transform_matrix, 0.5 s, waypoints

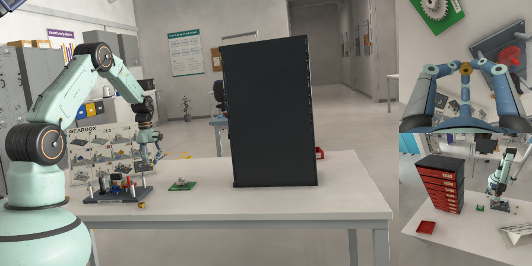R 519 168 116, -1 0 -100, -83 56 0, 20, tips 0 -17 145, 16 9 146, -16 9 146. Base. Camera -524 -1008 472, 75 64 -16, 63 -77 -12
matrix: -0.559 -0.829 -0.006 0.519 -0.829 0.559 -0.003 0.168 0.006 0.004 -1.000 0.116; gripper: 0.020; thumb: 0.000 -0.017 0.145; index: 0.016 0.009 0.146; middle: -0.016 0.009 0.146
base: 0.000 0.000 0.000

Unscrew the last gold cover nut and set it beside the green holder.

matrix: -0.999 0.041 -0.001 0.564 0.041 0.999 -0.002 0.160 0.001 -0.002 -1.000 0.079; gripper: 0.005; thumb: 0.000 -0.006 0.140; index: 0.001 0.002 0.138; middle: 0.001 0.000 0.136
